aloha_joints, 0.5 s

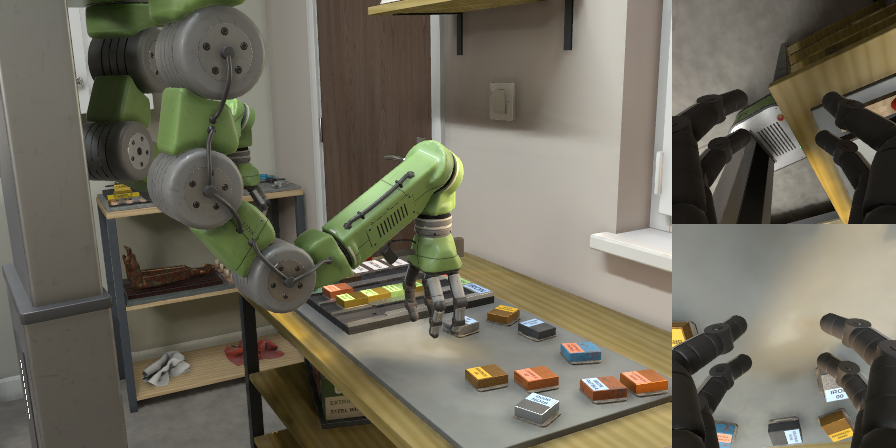R joints -1 -12 37 94 107 164 27, 436 -188 75, 1 2 -100, 18 98 2, 57, tips 19 -36 146, 18 37 147, -18 37 147, -18 -37 147. L joints 42 -29 83 59 119 149 -135, 358 444 132, 0 0 -100, 84 -54 0, 58, tips 18 38 147, 18 -37 147, -18 -37 147, -18 36 147. Torso joints 729. Base. Camera -228 -1062 498, 47 85 -23, 87 -49 -4
[0.727, -0.509, 1.451, 1.030, 2.082, 2.595, -2.356, 0.46, 0.018, 0.038, 0.147, 0.018, -0.037, 0.147, -0.018, -0.037, 0.147, -0.018, 0.036, 0.147, -0.013, -0.209, 0.639, 1.638, 1.867, 2.860, 0.478, 0.45, 0.019, -0.036, 0.146, 0.018, 0.037, 0.147, -0.018, 0.037, 0.147, -0.018, -0.037, 0.147, 0.729, 0.000, 0.000, 0.000]

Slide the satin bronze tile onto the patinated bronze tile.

[0.726, -0.509, 1.451, 1.031, 2.082, 2.594, -2.355, 0.46, 0.018, 0.037, 0.147, 0.018, -0.037, 0.147, -0.018, -0.037, 0.147, -0.018, 0.037, 0.147, 0.306, -0.163, 0.640, 1.564, 1.939, 2.769, 0.272, 0.46, 0.019, -0.036, 0.146, 0.018, 0.036, 0.147, -0.018, 0.037, 0.147, -0.018, -0.037, 0.147, 0.729, 0.000, 0.000, 0.000]
